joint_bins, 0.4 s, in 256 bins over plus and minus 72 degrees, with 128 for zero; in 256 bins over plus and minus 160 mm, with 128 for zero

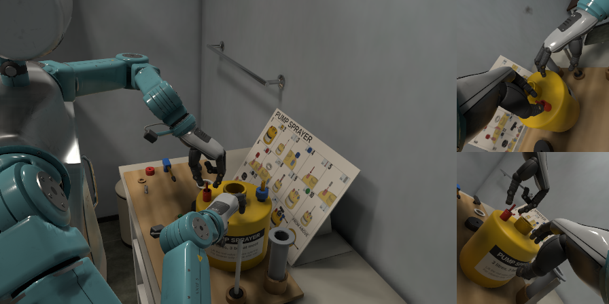R joints 34 45 -58 136 4 -50 46, 422 -50 166, 41 32 -85, 67 53 52, 70, tips 15 4 124, 24 89 125, 7 89 126. L joints 89 41 -88 133 50 -71 62, 410 61 215, 4 -3 -100, -82 57 -5, 11, tips 15 -28 125, 15 -64 125, 6 -44 73. Torso joints 326. Base. Camera 143 -644 696, 36 81 -47, 92 -39 5

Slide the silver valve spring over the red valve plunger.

128 128 128 128 128 128 128 185 128 128 128 128 128 128 128 128 128 129 128 129 128 130 128 127 33 127 131 128 128 126 128 128 128 129 128 128 128 128
